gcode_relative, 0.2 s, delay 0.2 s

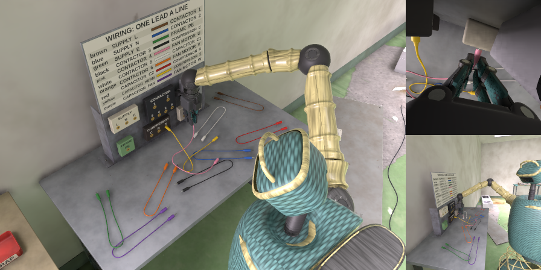R 789 -196 75, 5 1 -100, 9 -100 0, 10. Base. Camera -189 483 1193, 55 -42 -72, -61 -79 0

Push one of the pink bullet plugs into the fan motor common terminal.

G91 G1 X3.1 Y0.5 Z-0.9 A0.5 B-3.9 C-0.1 S0.4
